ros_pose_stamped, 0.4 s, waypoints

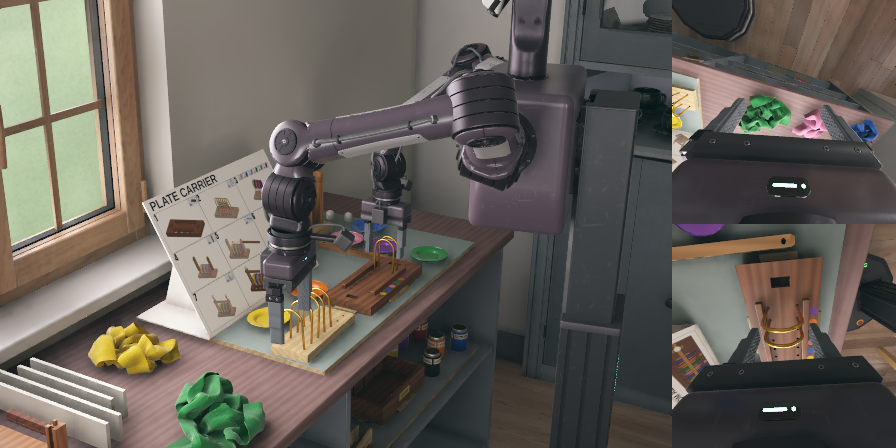R 387 -253 93, 1 6 -100, -98 19 1, 71. L 332 506 285, 0 0 -100, 0 100 0, 110. Base. Camera -159 1765 973, 29 -88 -36, -95 -32 0
right_pose: {position: {x: 0.3871, y: -0.2531, z: 0.0928}, orientation: {x: -0.634, y: 0.773, z: 0.021, w: 0.021}}
right_gripper: {position: 0.0712}
left_pose: {position: {x: 0.3315, y: 0.5064, z: 0.2854}, orientation: {x: 0.001, y: -1.000, z: 0.002, w: 0.001}}
left_gripper: {position: 0.1100}
base: {forward: 0.0000, left: 0.0000, turn_left: 0.000}

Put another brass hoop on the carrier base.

right_pose: {position: {x: 0.3903, y: -0.2382, z: 0.1331}, orientation: {x: -0.634, y: 0.773, z: 0.021, w: 0.021}}
left_pose: {position: {x: 0.3314, y: 0.5061, z: 0.2855}, orientation: {x: 0.001, y: -1.000, z: 0.001, w: 0.001}}
base: {forward: -0.0001, left: -0.0001, turn_left: 0.000}
